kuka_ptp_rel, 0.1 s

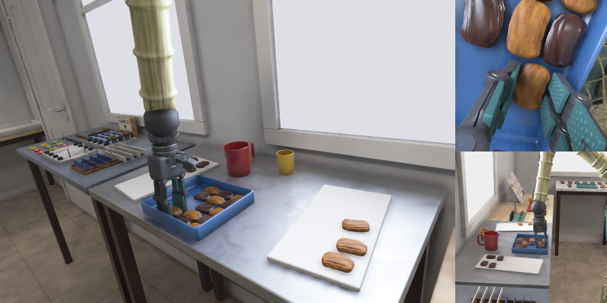R joints 132 8 19 125 -52 -23 -32, 553 -110 30, -8 1 -100, -100 0 8, 36. Torso joints 711. Base. Camera 193 -710 391, 67 68 -32, 68 -73 -12

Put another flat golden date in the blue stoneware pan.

PTP_REL {A1 -0.29, A2 0.10, A3 0.13, A4 -0.24, A5 0.12, A6 -0.28, A7 -0.15}
GRIP(39.7)
